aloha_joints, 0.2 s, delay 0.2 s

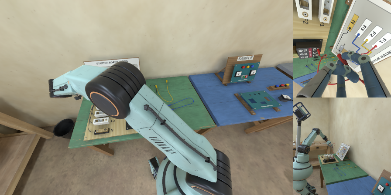R joints -45 42 72 -52 69 91, 545 317 225, 49 -45 -75, 74 -24 63, 18, tips 0 28 101, 11 1 143, -11 2 144. Torso joints 277. Base. Head -20 53. Camera 42 185 718, 56 -20 -80, -34 -94 0
[-0.783, 0.724, 1.259, -0.900, 1.201, 1.596, 0.13, 0.000, 0.028, 0.101, 0.011, 0.001, 0.143, -0.011, 0.002, 0.144, 0.277, 0.000, 0.000, 0.000, -0.345, 0.927]

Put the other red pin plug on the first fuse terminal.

[-0.801, 0.855, 1.251, -0.983, 1.136, 2.000, 0.02, 0.000, 0.028, 0.102, -0.002, 0.001, 0.136, 0.003, 0.000, 0.137, 0.277, 0.000, 0.000, 0.000, -0.345, 0.927]
